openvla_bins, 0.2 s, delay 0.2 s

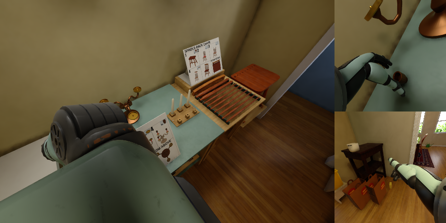R 648 655 34, 57 5 82, 65 58 -49, 0, tips 54 81 67, 19 68 88, 4 70 94. L -481 84 875, 1 64 77, 19 76 -63, 68, tips 13 3 104, 19 -77 106, 5 -78 105. Base. Head 54 50. Camera 785, 0 -64 -77

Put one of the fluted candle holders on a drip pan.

128 128 128 128 128 128 0 128 128 128 128 128 128 128 128 128 129 132 133 128 128 128 158 128 125 128 128 129 128 128 130 128 128 128 128 128 128
